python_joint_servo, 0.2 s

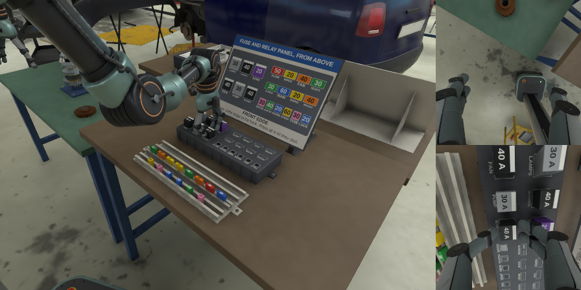R joints 16 18 75 15 -88 21, 512 -377 939, 5 -3 -100, 90 -43 6, 32, tips 0 -25 145, 12 24 147, -12 24 147. L joints 22 21 92 21 -114 91, 514 361 1084, 0 0 -100, 0 -100 0, 126, tips 0 75 145, 12 -74 147, -12 -74 147. Torso joints 931. Base. Camera -226 -625 1442, 78 23 -59, 29 -96 1
right.servo_j([0.279, 0.309, 1.301, 0.267, -1.536, 0.370])
right.gripper.move(0.032)
right.move_thumb(0.000, -0.025, 0.145)
right.move_index(0.012, 0.024, 0.147)
right.move_middle(-0.012, 0.024, 0.147)
left.servo_j([0.392, 0.369, 1.602, 0.375, -1.991, 1.583])
left.gripper.move(0.126)
left.move_thumb(0.000, 0.075, 0.145)
left.move_index(0.012, -0.074, 0.147)
left.move_middle(-0.012, -0.074, 0.147)
torso.move(0.931)
base.move(0.000, 0.000, 0.000)

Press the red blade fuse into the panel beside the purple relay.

right.servo_j([0.278, 0.308, 1.300, 0.267, -1.536, 0.370])
right.gripper.move(0.039)
right.move_thumb(0.000, -0.029, 0.145)
right.move_index(0.012, 0.027, 0.147)
right.move_middle(-0.012, 0.027, 0.147)
